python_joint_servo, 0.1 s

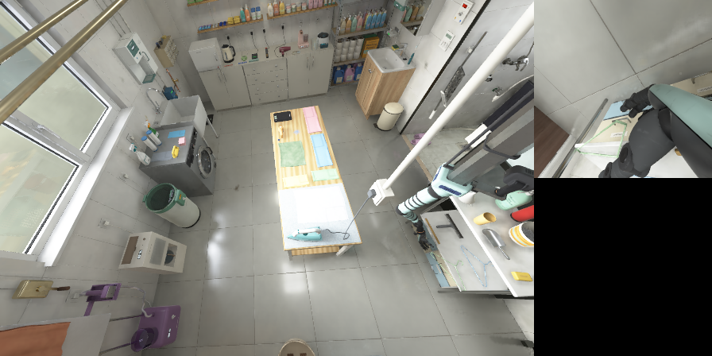R joints -36 -17 70 48 -14 -146, 325 -75 370, 89 -45 2, 2 -1 -100, 90, tips 15 -6 124, 25 99 126, 5 99 125, -15 99 122, -38 96 106. Torso joints 14. Base. Camera -437 -1141 2382, -42 33 -84, 77 62 -14
arm.servo_j([-0.622, -0.304, 1.225, 0.836, -0.240, -2.555])
arm.gripper.move(0.090)
arm.move_thumb(0.015, -0.006, 0.124)
arm.move_index(0.025, 0.099, 0.126)
arm.move_middle(0.005, 0.099, 0.125)
arm.move_ring(-0.015, 0.099, 0.122)
arm.move_little(-0.038, 0.096, 0.106)
torso.move(0.014)
base.move(0.000, 0.000, 0.000)

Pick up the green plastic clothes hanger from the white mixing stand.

arm.servo_j([-0.550, -0.264, 1.147, 0.786, -0.178, -2.558])
arm.gripper.move(0.096)
arm.move_thumb(0.015, -0.012, 0.123)
arm.move_index(0.026, 0.104, 0.125)
arm.move_middle(0.005, 0.106, 0.125)
arm.move_ring(-0.016, 0.106, 0.122)
arm.move_little(-0.040, 0.101, 0.104)
